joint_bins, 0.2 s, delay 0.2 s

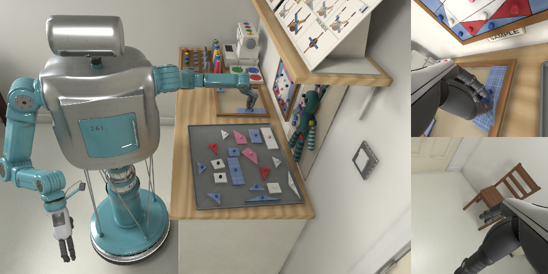R joints 12 26 -26 128 5 -88 36, 423 -185 47, 0 0 -100, 100 0 0, 96, tips 15 -12 123, 21 106 124, 4 106 125. L joints -49 21 82 93 27 -77 61, -115 729 72, 0 -1 -100, 57 -82 1, 6, tips 15 -36 124, 24 -58 126, 6 -57 126. Torso joints 312. Base. Camera 1007 38 986, -69 28 -67, 32 95 6

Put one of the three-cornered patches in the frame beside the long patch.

128 128 128 128 128 128 128 255 128 128 128 128 128 128 128 128 128 128 153 132 70 152 158 83 0 128 128 128 128 128 128 128 128 128 128 128 128 128
